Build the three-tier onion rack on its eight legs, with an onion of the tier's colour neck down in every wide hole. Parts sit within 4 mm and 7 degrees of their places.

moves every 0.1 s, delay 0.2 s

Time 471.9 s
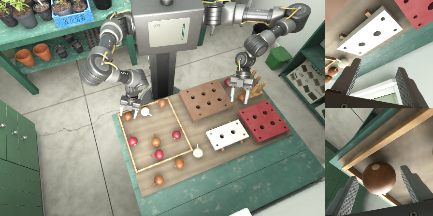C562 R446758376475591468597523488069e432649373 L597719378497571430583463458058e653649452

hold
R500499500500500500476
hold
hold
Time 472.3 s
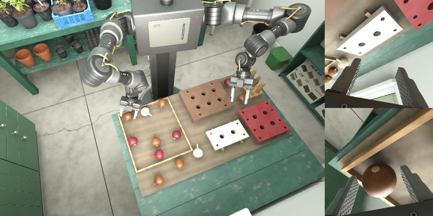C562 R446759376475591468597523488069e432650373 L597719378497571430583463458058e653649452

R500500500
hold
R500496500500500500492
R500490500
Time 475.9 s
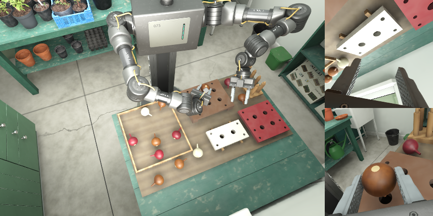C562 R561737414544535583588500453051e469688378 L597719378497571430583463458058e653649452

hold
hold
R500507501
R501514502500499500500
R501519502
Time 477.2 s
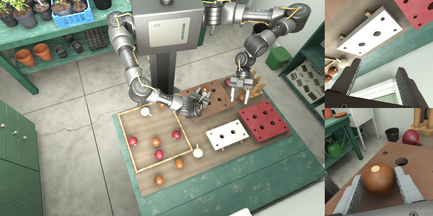C562 R562746414544534583588500453051e471693380 L597719378497571430583463458058e653649452

hold
R499499500
hold
hold
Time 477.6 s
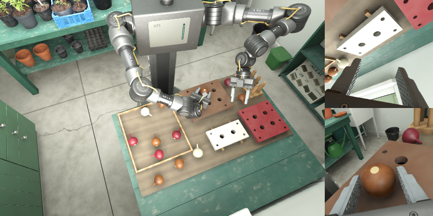C562 R562747414544535583588500453058e471693380 L597719378497571430583463458058e653649452

hold
R497497495499501500500 L500500501501501500461
R494494490498502500511 L500499502504501499500
R488489481497503501500 L499499503508502498500
R485487476496503502500 L498498504511502497500
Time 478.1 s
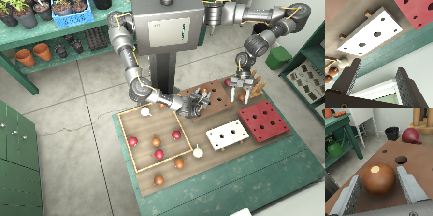C562 R561746414544535583588500453058e471692379 L598719378497572430583463458058e653649452

R486488477496503502500 L498500505515503497500
R491493485 L499501506518504496500
R496497494499501500500 L500502508519504496500e485479485
R499499498 L500502509519504497500e484480485
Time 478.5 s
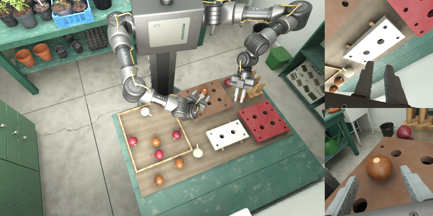C562 R556742405547541578586500449069e464687376 L597719379497583444580468449019e650644449

L500502509520505497500
L499502509520505497500
R500500500 L499504509519505497500
L500507508519505498500
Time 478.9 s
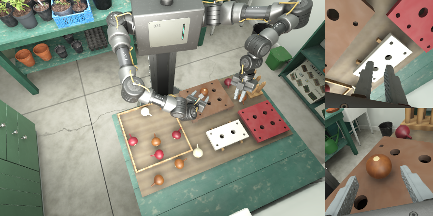C562 R555741404547541578586499448069e463686376 L597720383498595468575480437019e644636443

L500512507517504499500
L499516507514504499500
L499515505510503499500
L500510503506502499500
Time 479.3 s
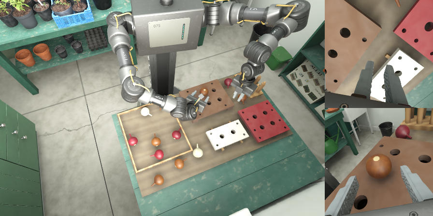C562 R555741404547541578586499448069e463686376 L597723386499600492570495429019e638634435

L500505502
L500502501501500500500
hold
hold
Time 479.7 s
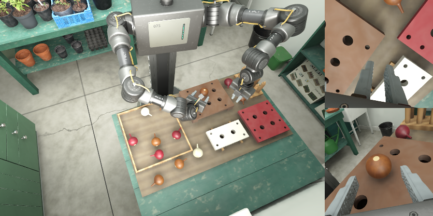C562 R555741404547541578586499448069e463686376 L597727387500600499569500427019e635636430

R504504506500500501500
R507507513
R510509519
R511509519500501500500
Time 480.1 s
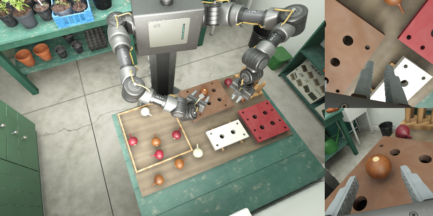C562 R556742404547541578586500448069e464686376 L597727387500600500569500427019e635636430

R510509517
R508507513
R505505508
R503503506
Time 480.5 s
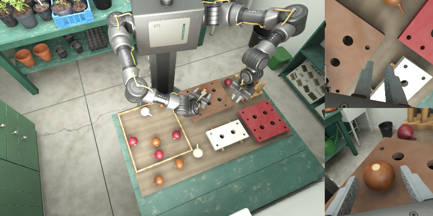C562 R560746412548541578585500448069e466690377 L597727387500600500569500427019e635636430

hold
hold
hold
R500500500500500500476
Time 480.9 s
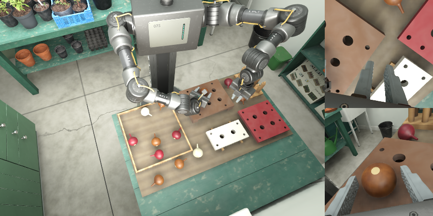C562 R562747414548541578585500448069e467692378 L597727387500600500569500427019e635636430

hold
hold
hold
hold
R500500500500500500492
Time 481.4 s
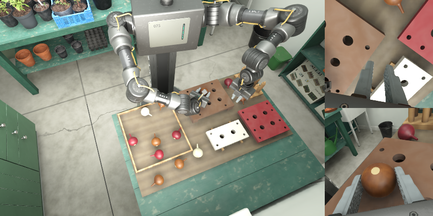C562 R562747414548541578585500448051e468692378 L597727387500600500569500427019e635636430

R500497500
R500493500
R500487500499500501500
R499480500498499501500
R499478500496497502500
R500484500495496503500
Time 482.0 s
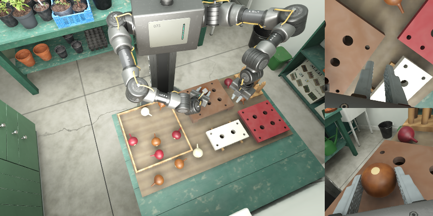C562 R562743414547542577585500448051e467690378 L597727387500600500569500427019e635636430

R500492501495496503500
R500497501496497502500
hold
R500499500499500501500 L499499500
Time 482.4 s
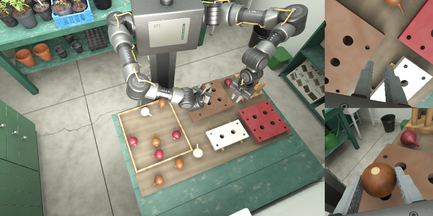C562 R562738414542549577588500452051e469682377 L597727387500600500569500427019e635636430

hold
R500500500500500500500
R500500500
R500501500
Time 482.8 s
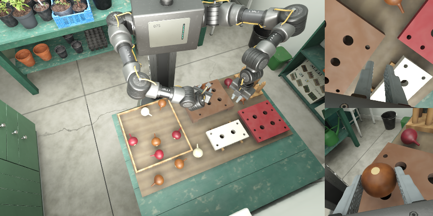C562 R562738414541550576588501452051e470680377 L597727387500600500569500427019e635636430

R500507500
R500514500
R500518500
R500517500500500499500
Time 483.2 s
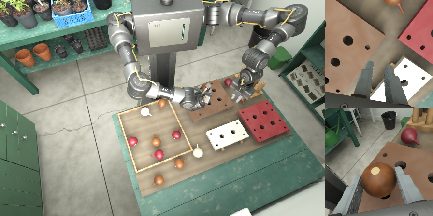C562 R562740414541550576588500452051e471681377 L597727387500600500569500427019e635636430

R500514500
R499511500
R499506500
R500503500500500500510
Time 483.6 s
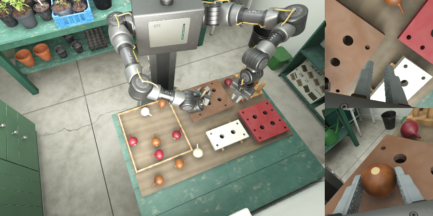C562 R562746414541549576588500453051e472685378 L597727387500600500569500427019e635636430

R500501500500500500507
hold
hold
hold
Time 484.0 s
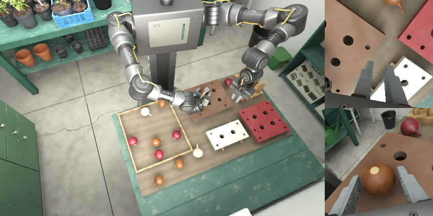C562 R562747414541549576588500452058e472686378 L597727387500600500569500427019e635636430

hold
R499497499 L503499501
R497495496 L507499501
R493491491498500501500 L515498503
R489490487496499502500 L521497504
R484492485492499503500 L528497505e512498517
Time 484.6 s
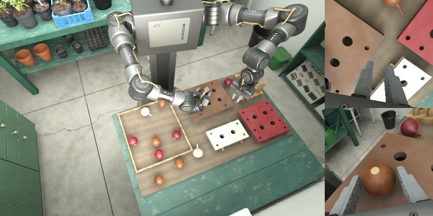C562 R561746413541549576588500452058e472685378 L598726387500600500569500427019e636636431

R479497485489499503500 L533498506
R474500485485499504500 L536499506
R471503485482498506500 L535500506
R468503485480498507500 L532502506
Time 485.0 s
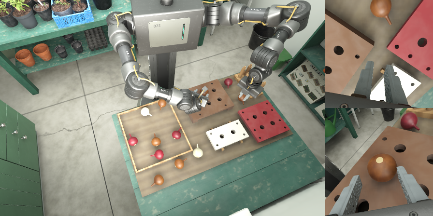C562 R557744409539556573588499453058e467677376 L607726389500600500569500427019e641636437

R468503487480498507504 L526503505
R468503489480498507500 L519502504
R468503490480497508500e493471501 L511501502
R467503491480497508500
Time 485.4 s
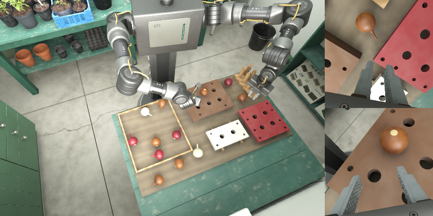C562 R543745402532577555590494456058e461665374 L621726391499600500569500427019e646639444

R467502493480497508500 L501500500
R468501496480497508500
R468501498481497508500
R468501500481497509500
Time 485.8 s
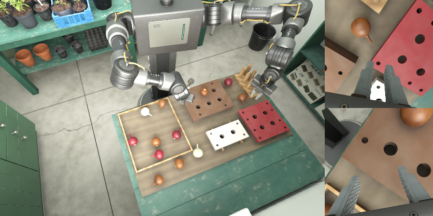C562 R532746399523591535592492461062e458654374 L624727392500600500569500427019e647639446

R468501501481497509500
R468501502480497509500
R468500504481497509500
R468499507482497509500
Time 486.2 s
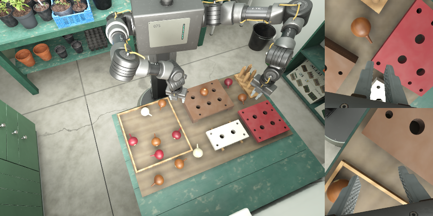C562 R518746398510599507594492468062e461644377 L624727392500600500569500427019e647639446

R469499508482497510500
R473499508484497509500
R478499508486498507500
R483499506490499505500
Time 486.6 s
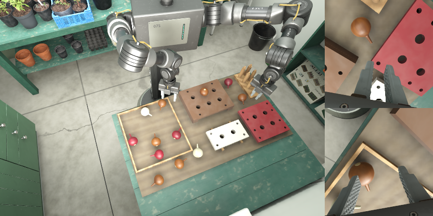C562 R505746400499598482596496473062e472637383 L624727392500600500569500427019e647639446

R489500504494499504500
hold
R498500501
hold
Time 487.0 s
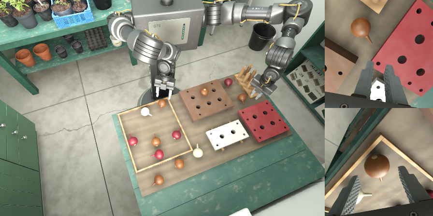C562 R499746402492594467597500476062e484636389 L624727392500600500569500427019e647639446

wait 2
R500500500
R499504499500501500500
R499511497
R498518494500501500500e498525489
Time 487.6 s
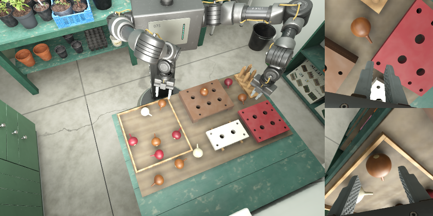C562 R498746403491594467597500476062e485636390 L624727392500600500569500427019e647639446

R498522492500501499500e494531486
R497521492e495528489
R497518494e498520494
R498512496e498514496
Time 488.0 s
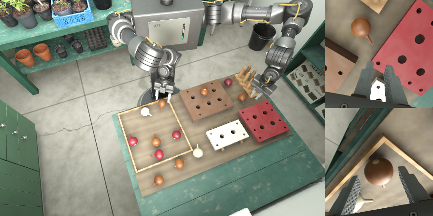C562 R498753400491594467597500474062e484644386 L624727392500600500569500427019e647639446

R500508498
hold
R500501499
hold
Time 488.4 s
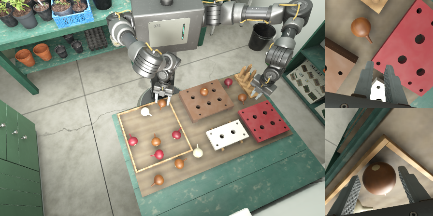C562 R497758399491594467597500474062e483650384 L624727392500600500569500427019e647639446

R499500500500501500483
hold
hold
hold
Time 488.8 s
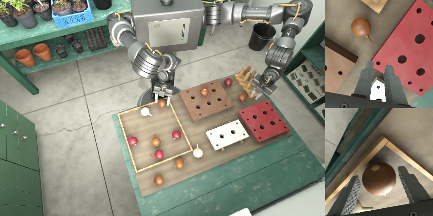C562 R497758399491594467596500474055e482650384 L624727392500600500569500427019e647639446

hold
R500500500500500500493
R500498500500500500504
R500493500
R502485500500500499500
R506476501502501498500
R513467502505502495500
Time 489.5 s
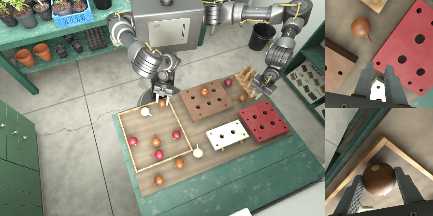C562 R497757399491594467596500473050e482649384 L624727392500600500569500427019e647639446

R520459502507503493500
R527459501510504490500
R533464502512505488500
R537473502514505486500
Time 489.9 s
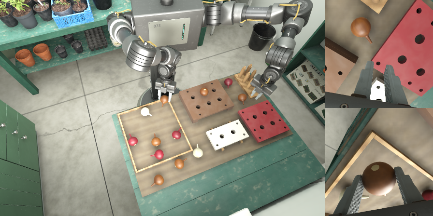C562 R502745399496596472596496471050e475638384 L624727392500600500569500427019e647639446

R538483502515505486500e473503491
R538492502515505487500
R538497502515505487500
R539499503516506487500
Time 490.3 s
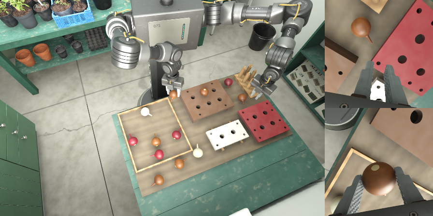C562 R515733400511599490592486463050e462634381 L624727392500600500569500427019e647639446

R538499502516506487500
R537499502516505488500
R537498502516505488500
R537498503516505489500
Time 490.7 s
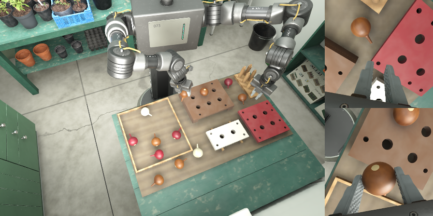C562 R531733401528596509586480452050e457643377 L624727392500600500569500427019e647639446

R537498503516505489500
R537497503517505489500
R538497502517505489500
R537497502517504490500
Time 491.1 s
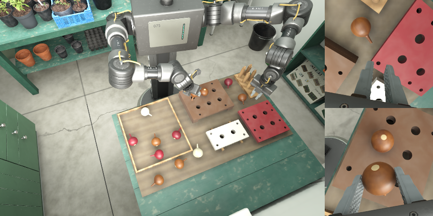C562 R546732402543586527579479442050e456655374 L624727392500600500569500427019e647639446

R537497502517504490500
R537496502518504490500
R536496502518504491500
R536498501518503491500
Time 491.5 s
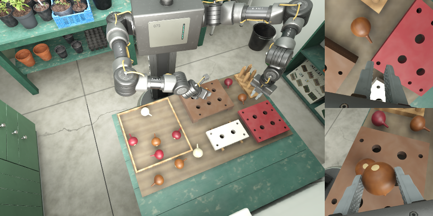C562 R561731403556571543573484433050e459669373 L624727392500600500569500427019e647639446

R535501501517503491500
R533507501516503491500
R528514501514502493500
R522517501512501495500
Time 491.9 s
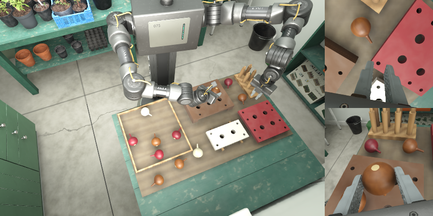C562 R575730403565551556568493427050e467682376 L624727392500600500569500427019e647639446

R515514500508501496500
R508509500
hold
R500501500500500500500
